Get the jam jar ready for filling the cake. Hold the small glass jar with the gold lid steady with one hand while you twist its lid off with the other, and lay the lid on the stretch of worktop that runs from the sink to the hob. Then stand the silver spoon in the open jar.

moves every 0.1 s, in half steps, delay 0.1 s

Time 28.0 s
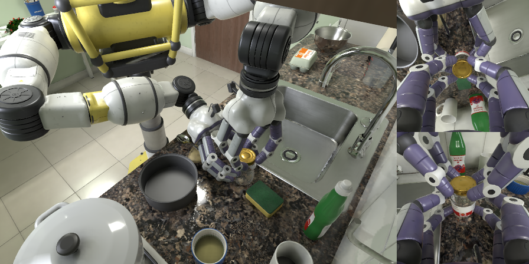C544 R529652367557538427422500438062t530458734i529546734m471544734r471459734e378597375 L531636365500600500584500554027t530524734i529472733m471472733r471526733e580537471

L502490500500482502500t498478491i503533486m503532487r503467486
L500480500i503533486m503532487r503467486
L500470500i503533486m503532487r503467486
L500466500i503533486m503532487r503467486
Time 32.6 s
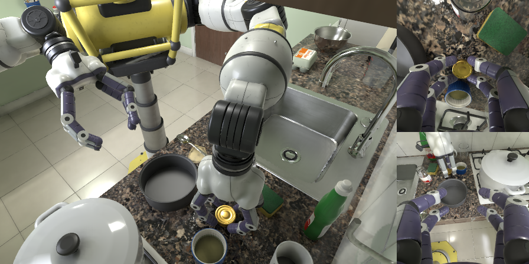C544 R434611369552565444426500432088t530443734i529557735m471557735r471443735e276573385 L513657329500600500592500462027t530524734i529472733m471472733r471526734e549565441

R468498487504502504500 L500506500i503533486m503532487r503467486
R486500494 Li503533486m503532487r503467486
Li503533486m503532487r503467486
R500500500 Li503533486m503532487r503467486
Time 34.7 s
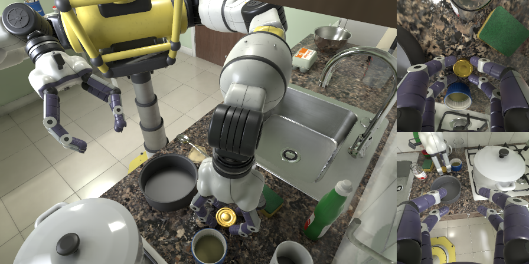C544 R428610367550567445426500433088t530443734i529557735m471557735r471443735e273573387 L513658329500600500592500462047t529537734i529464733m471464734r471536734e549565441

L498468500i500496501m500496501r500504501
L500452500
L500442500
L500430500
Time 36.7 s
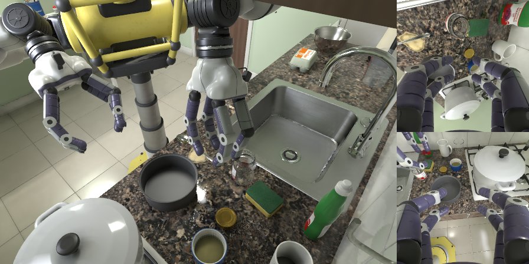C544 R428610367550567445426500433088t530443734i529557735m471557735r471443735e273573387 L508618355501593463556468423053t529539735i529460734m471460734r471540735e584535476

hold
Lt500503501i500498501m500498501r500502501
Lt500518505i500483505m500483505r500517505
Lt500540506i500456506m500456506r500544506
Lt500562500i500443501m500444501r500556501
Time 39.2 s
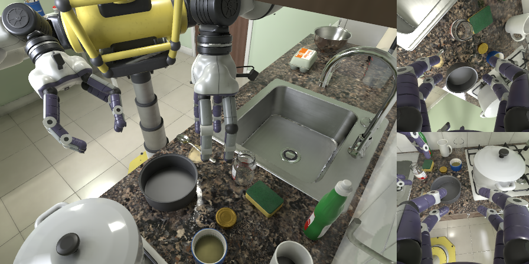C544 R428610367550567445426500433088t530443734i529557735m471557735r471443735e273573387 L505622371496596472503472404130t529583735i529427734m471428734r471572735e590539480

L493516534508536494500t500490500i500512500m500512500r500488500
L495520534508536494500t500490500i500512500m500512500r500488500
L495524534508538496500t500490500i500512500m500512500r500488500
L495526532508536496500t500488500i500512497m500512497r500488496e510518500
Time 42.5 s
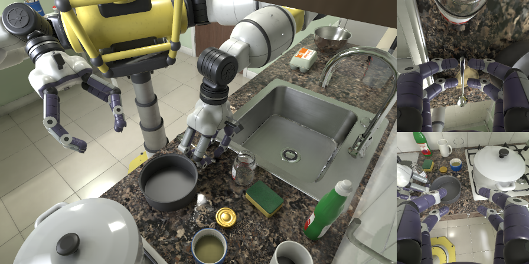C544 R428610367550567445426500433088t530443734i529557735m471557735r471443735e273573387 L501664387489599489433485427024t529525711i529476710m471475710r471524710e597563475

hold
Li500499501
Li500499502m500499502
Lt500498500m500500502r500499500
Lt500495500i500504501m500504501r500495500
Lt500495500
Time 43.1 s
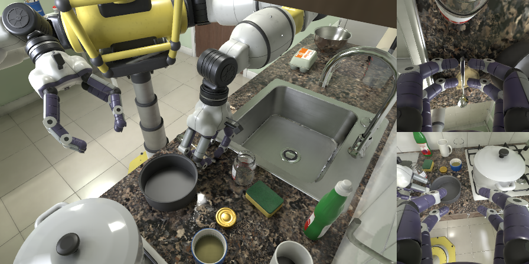C544 R428610367550567445426500433088t530443734i529557735m471557735r471443735e273573387 L501664388490599489433485427022t529524711i529476710m471476710r471524710e597563475

Lt500496500i500504500m500504500r500495500
Lt500497500i500504501m500504501r500495500
Lt500497500i500504501m500504501r500495500
Lt500496500i500504501m500504501r500495500
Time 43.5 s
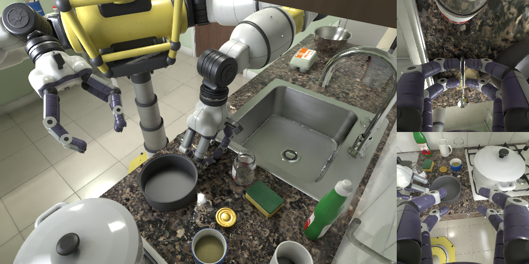C544 R428610367550567445426500433088t530443734i529557735m471557735r471443735e273573387 L501664388489599489433485427011t529518711i529482710m471482710r471517710e597563475

Lt500496500i500504501m500504501r500495500
Lt500496500i500504501m500504501r500501500
Lt500501500i500500501m500500501r500499500
Lt500498498i500504498m500503498r500495498
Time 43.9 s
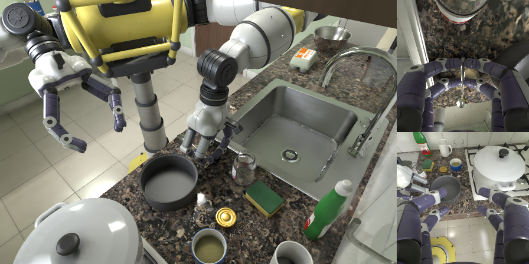C544 R428610367550567445426500433088t530443734i529557735m471557735r471443735e273573387 L501664388489599489433485427004t529515712i529485711m471486711r471515711e597563475

Lt500495496i500507496m500506496r500490495
Lt500493496i500510495m500509495r500488494
Lt500496497i500506496m500508496r500491495
Lt500501500i500500499m500504498r500495498
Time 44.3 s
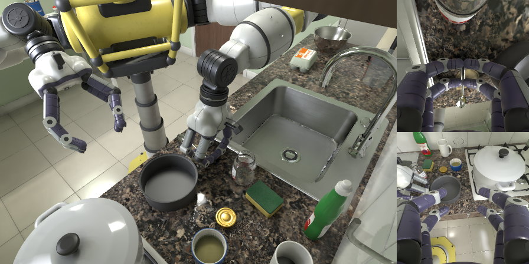C544 R428610367550567445426500433088t530443734i529557735m471557735r471443735e273573387 L501664387489599489433484427000t529512709i529490708m471486710r471513710e597563475

Li500499501m500503499r500497499
Li500499501
hold
L502500500
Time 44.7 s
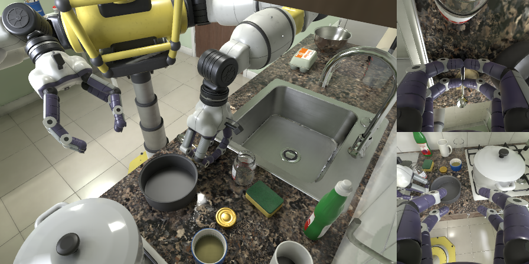C544 R428610367550567445426500433088t530443734i529557735m471557735r471443735e273573387 L501664387489599489433484427000t529513709i529489709m471486710r471513710e597563475

L502494500
L500486500
L500482500
L500476500
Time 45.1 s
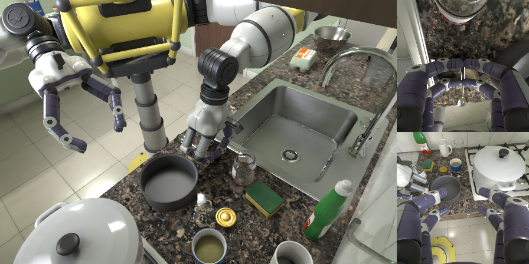C544 R428610367550567445426500433088t530443734i529557735m471557735r471443735e273573387 L501662387489599489433484427000t529513709i529489709m471487709r471513710e597562475

L500472500t500499500i500501500m500503499r500496498e496478504
L500466500e496478504
L500464500
L500474500
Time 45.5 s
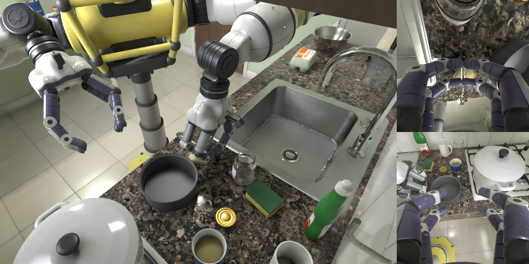C544 R428610367550567445426500433088t530443734i529557735m471557735r471443735e273573387 L501656387489599488433484428000t529513709i529489709m471487710r471512710e597558476

hold
hold
L500496500
L500476500
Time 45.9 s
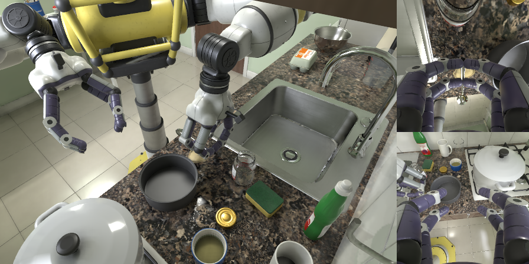C544 R428610367550567445426500433088t530443734i529557735m471557735r471443735e273573387 L501653387489599489433484428000t529513709i529489709m471487710r471512710e596558476

L500452500
L500430498498498498500
L502418498498498496500e490456510
L508410492492500490500e484440514
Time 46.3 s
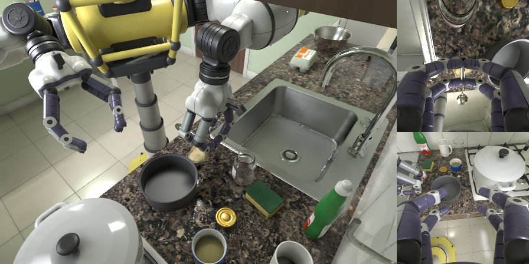C544 R428610367550567445426500433088t530443734i529557735m471557735r471443735e273573387 L501642387490599487433484427000t529513709i529489709m471487710r471512710e596551479

L516404486484502482500
L524404480476502472500
L530414476469502466500
L532424473465502463500
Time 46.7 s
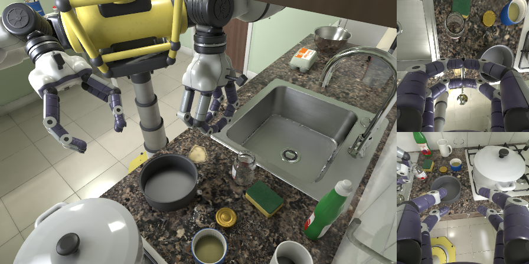C544 R428610367550567445426500433088t530443734i529557735m471557735r471443735e273573387 L506622383504596473430484430000t529513709i529489709m471487710r471512710e591537483

L534432471465502459500
L536440471465502459500e462434513
L536446469463502459500
L536452471463500459500
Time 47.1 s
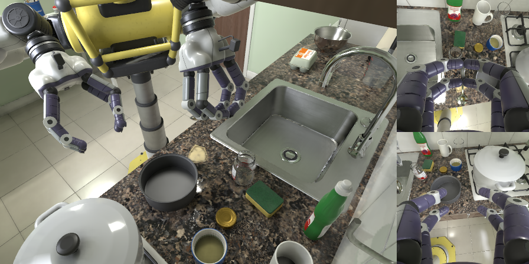C544 R428610367550567445426500433088t530443734i529557735m471557735r471443735e273573387 L515607376529582450425488435000t529513709i529489709m471487710r471512710e585524486

L538454469463500459500
L537460465465500459500
L539468467467500461500e460474487
L537478467469500464500e464482483
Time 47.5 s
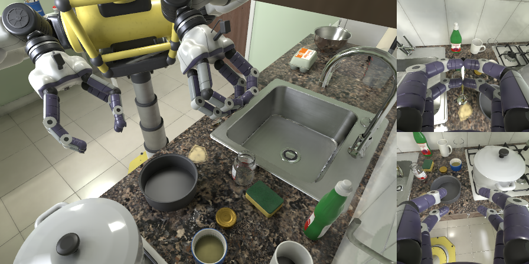C544 R428610367550567445426500433088t530443734i529557735m471557735r471443735e273573387 L524596368549555433422494438000t529513709i529489709m471487710r471512710e578517485

L537490467473500468500
L536506469478500476500
L534520471484500482500
L530524478488500486500
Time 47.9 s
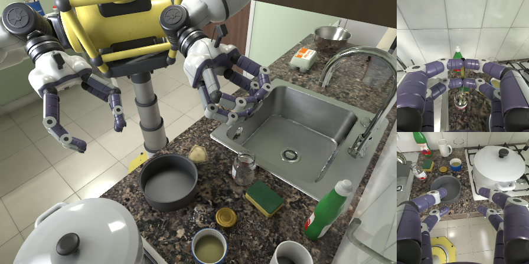C544 R428610367550567445426500433088t530443734i529557735m471557735r471443735e273573387 L533593361558531425421498439000t529513709i529489709m471487710r471512710e575518481

L520522482492500490500
L510516490
hold
hold
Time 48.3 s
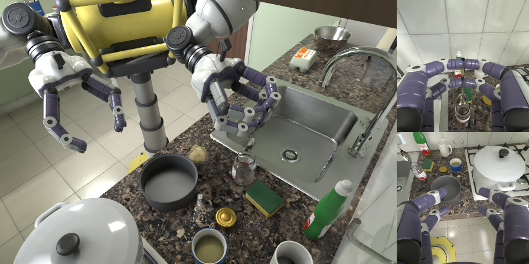C544 R428610367550567445426500433088t530443734i529557735m471557735r471443735e273573387 L537597358560524424421500438000t529513709i529489709m471487710r471512710e574521478

hold
L500516498
L500532498e496510488
L502546496504500502500e498516484
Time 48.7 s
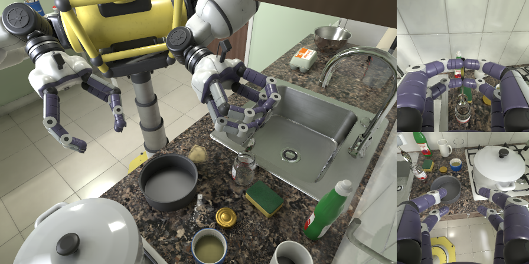C544 R428610367550567445426500433088t530443734i529557735m471557735r471443735e273573387 L537599358560525424421500439000t529513709i529489709m471487710r471512710e574522477

L502550496506500504500e504522484
L504554496506500506500e506524486
L504558498508500506500
L504554496510500508500
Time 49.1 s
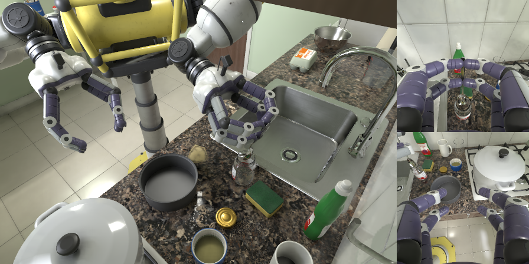C544 R428610367550567445426500433088t530443734i529557735m471557735r471443735e273573387 L537610357559529425421500438000t529513709i529489709m471487710r471512710e575527473

L504552496512500510500
L504550496512500510500
L502544496512502510500
L502538496512502510500e514512504
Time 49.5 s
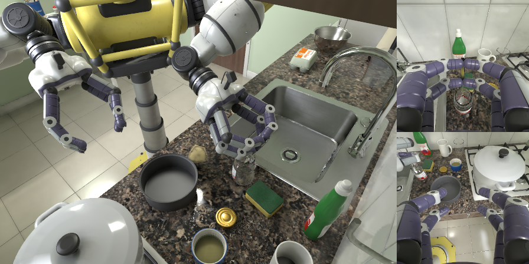C544 R428610367550567445426500433088t530443734i529557735m471557735r471443735e273573387 L538622356557539428422501438000t529513709i529489709m471487710r471512710e577533472

L502530496510502510500e510506504
L502522498508502508500
L502516500
L502510500502500502500
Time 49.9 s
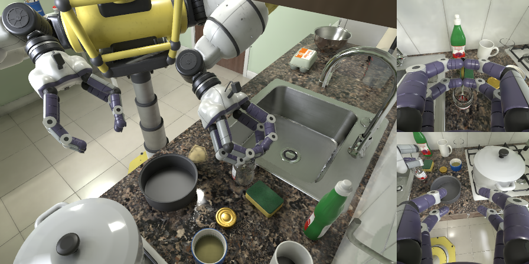C544 R428610367550567445426500433088t530443734i529557735m471557735r471443735e273573387 L538629356555547430421500438000t529513709i529489709m471487710r471512710e579534472

hold
hold
hold
hold
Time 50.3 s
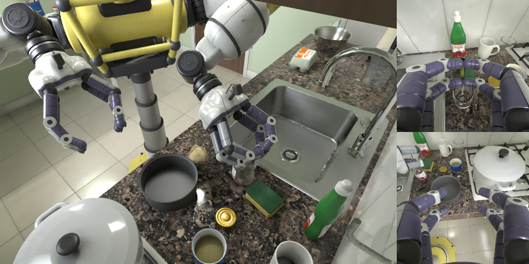C544 R428610367550567445426500433088t530443734i529557735m471557735r471443735e273573387 L538629356555547431421500438000t529513709i529489709m471487710r471512710e579534472

Lt500504500i500496500m500498499r500502499
Lt500513503i500487501m500489500r500512500
Lt500517502i500481502m500483501r500518501
Lt500513502m500485502r500516501
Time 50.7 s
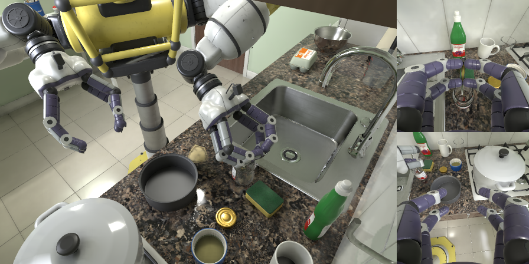C544 R428610367550567445426500433088t530443734i529557735m471557735r471443735e273573387 L538629356554547431421500438015t529521711i529481709m471481709r471519710e579534472

Lt500506500m500491501
L498498502t500502499
L490492512i500499500
L480484524
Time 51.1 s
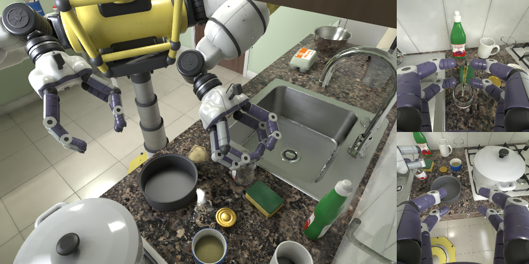C544 R428610367550567445426500433088t530443734i529557735m471557735r471443735e273573387 L538629356554547431421500438035t529531711i529470711m471469711r471531711e579534472

L473476538
L467470549502500500500
L463462561506504502500e498462528
L463454573510506504500e509456544
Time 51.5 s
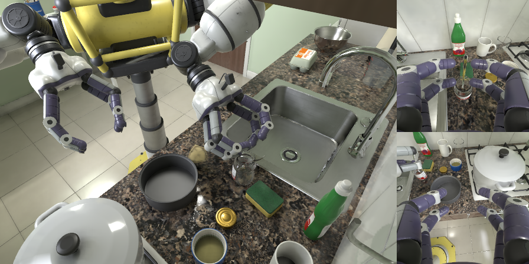C544 R428610367550567445426500433088t530443734i529557735m471557735r471443735e273573387 L531624365553548430420500440036t529531710i529469711m471469711r471531711e579528476

L469450581516510508500e527458564
L475450582520514510500e543462579
L481452580520516512500e551472587
L483458574520516512500e551482585
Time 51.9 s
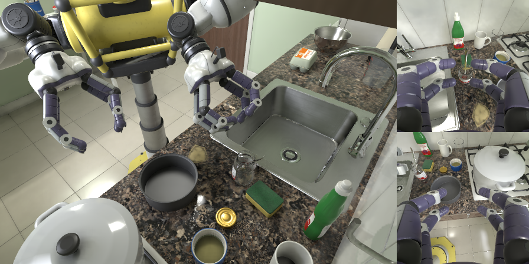C544 R428610367550567445426500433088t530443734i529557735m471557735r471443735e272573387 L524614382544558431415502448036t529531710i529469711m471469711r471531711e587521492

L487464562518514510500e545490575
L491468552516514510500e539496565
L493474544512512508500e533500555
L495480536510508506500
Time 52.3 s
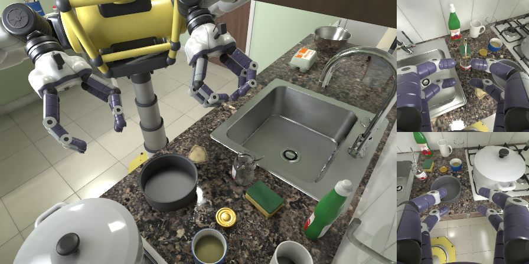C544 R428610367550567445426500433088t530443734i529557735m471557735r471443735e272573387 L521606396531568433409501458036t529531710i529469711m471469711r471531711e596519507

L496490520506504504500
L498496504
hold
hold
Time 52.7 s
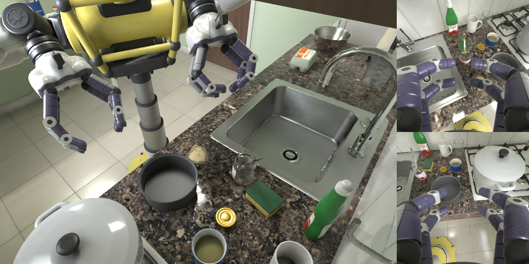C544 R428610367550567445426500433088t530443734i529557735m471557735r471443735e273573387 L520604400528570435408500461036t529531710i529469711m471469711r471531711e597520510

hold
hold
hold
hold
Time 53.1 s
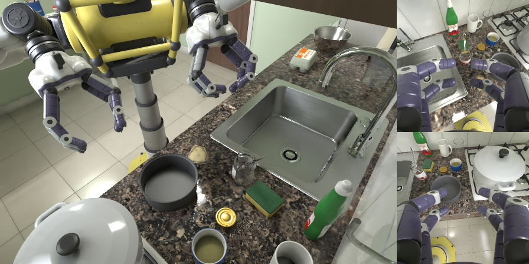C544 R428610367550567445426500433088t530443734i529557735m471557735r471443735e273573387 L520604400528571435408500461036t529531710i529469711m471469711r471531711e597520510

hold
hold
hold
hold
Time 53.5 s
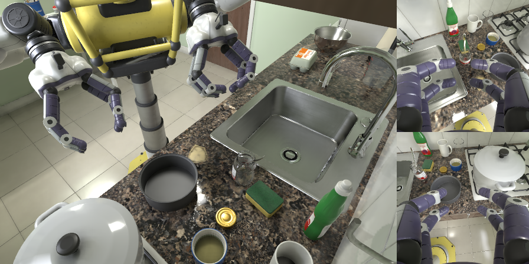C544 R428610367550567445426500433088t530443734i529557735m471557735r471443735e273573387 L520604399528571435408500461036t529531710i529469711m471469711r471531711e597520510

hold
hold
hold
hold
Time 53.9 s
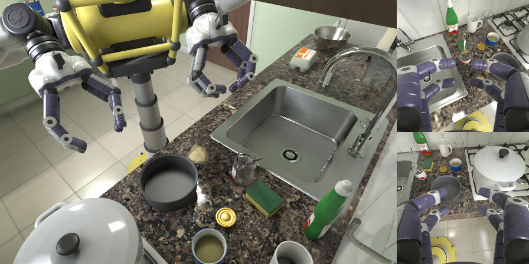C544 R428610367550567445426500433088t530443734i529557735m471557735r471443735e273573387 L520604399528571435408500461036t529531710i529469711m471469711r471531711e597520510

done
